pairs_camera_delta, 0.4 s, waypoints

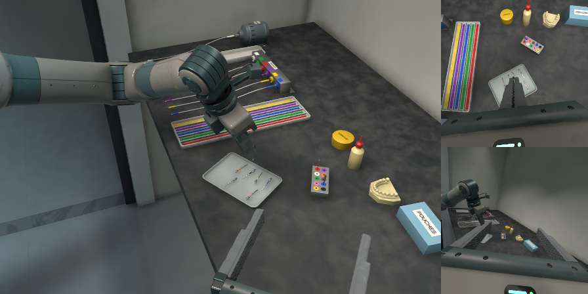R 114 112 546, 40 -54 74, 91 17 -37, 128. L 64 11 939, 36 57 74, 50 55 -67, 2. Camera 722, 0 -76 -65

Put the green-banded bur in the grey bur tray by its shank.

R: position x=+0 y=+0 z=+0 rotation rx=+0.0 ry=+0.1 rz=+0.0 | L: position x=-82 y=+18 z=+10 rotation rx=-1.2 ry=-15.7 rz=-8.2 grip=+4
